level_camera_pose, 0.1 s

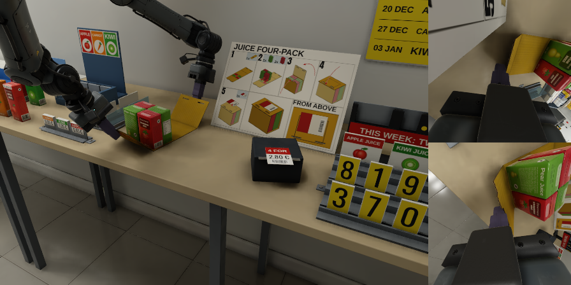R -282 390 794, 39 85 36, 62 -53 58, 0. L -62 388 1071, -23 93 -29, -57 -37 -73, 0. Base. Camera 458, 0 46 89, 100 -1 0
R430597449539585536562447558000 L484597518477593471443463427000 B500500500

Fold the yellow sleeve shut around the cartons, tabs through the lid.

R432594452542583536563445555001 L481594514477593470443462427000
